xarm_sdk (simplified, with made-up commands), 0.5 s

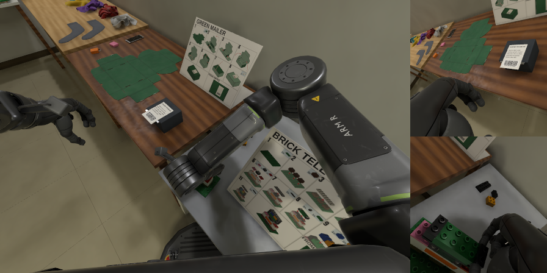R 322 -23 92, 1 1 -100, 75 -67 0, 16, tips 18 25 107, 17 67 108, 6 45 63, -10 42 56, -22 41 51. L 378 302 281, 0 0 -100, -100 -1 0, 44, tips 15 -17 124, 24 -76 125, 6 -76 125, -10 -40 66, -22 -40 59. Base. Camera 85 -3 635, 58 -4 -81, -7 -100 0
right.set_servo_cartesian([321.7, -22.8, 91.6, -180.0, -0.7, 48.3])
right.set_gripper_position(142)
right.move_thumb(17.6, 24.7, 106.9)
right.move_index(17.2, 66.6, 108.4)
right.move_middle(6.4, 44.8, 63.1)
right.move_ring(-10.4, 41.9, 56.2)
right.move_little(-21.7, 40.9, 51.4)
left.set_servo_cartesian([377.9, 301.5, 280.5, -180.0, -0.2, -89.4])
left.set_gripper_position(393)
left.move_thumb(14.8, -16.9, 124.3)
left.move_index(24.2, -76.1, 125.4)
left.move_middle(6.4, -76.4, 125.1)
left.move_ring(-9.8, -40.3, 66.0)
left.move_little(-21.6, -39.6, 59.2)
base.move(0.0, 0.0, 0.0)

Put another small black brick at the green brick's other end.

right.set_servo_cartesian([322.0, -23.0, 88.8, -180.0, -0.7, 48.3])
right.set_gripper_position(7)
right.move_thumb(16.6, 34.7, 102.9)
right.move_index(19.6, 53.8, 102.9)
right.move_middle(6.4, 44.9, 63.1)
right.move_ring(-10.6, 42.2, 55.7)
right.move_little(-21.7, 41.9, 50.4)
left.set_gripper_position(395)
left.move_thumb(14.7, -17.0, 124.3)
left.move_index(24.2, -76.2, 125.4)
left.move_middle(6.3, -77.0, 125.0)
left.move_ring(-9.8, -40.2, 65.6)
left.move_little(-21.3, -39.5, 58.6)
base.move(-0.1, 0.0, 0.0)
